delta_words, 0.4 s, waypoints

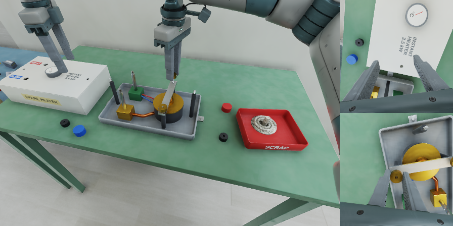R 10 331 493, 0 100 0, -53 0 -85, 26. L -347 295 507, 1 100 -1, -15 2 99, 75. Camera 1279, 0 73 68, 100 0 0

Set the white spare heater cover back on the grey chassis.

R right 0 close 26 L left 97 down 20 away 45 ccw 57 tipleft 1
